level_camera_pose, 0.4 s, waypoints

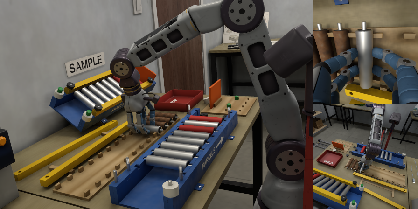R -83 402 1024, 14 96 24, -45 28 -85, 21, tips 19 -19 146, 18 17 146, -18 18 146, -18 -19 146. Camera 434, -3 30 95, 99 10 0
R479600506514596524455528415021t500500500i500500500m500500500r500500500

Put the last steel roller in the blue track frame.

R481587494514596524455528415006t500524489i500467482m500468483r500533483
